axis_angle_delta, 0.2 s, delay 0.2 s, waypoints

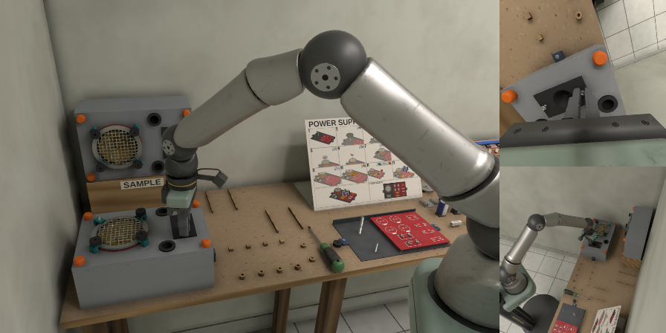R 645 -42 139, 0 0 -100, -27 96 0, 7. Base. Camera 295 597 670, 26 -85 -45, -95 -31 4

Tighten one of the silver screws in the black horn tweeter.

position: 0.0 0.0 -0.1; rotation: -0.01 0.01 -1.00 20.7; gripper: 1.6
base: 0.0 0.0 0.0
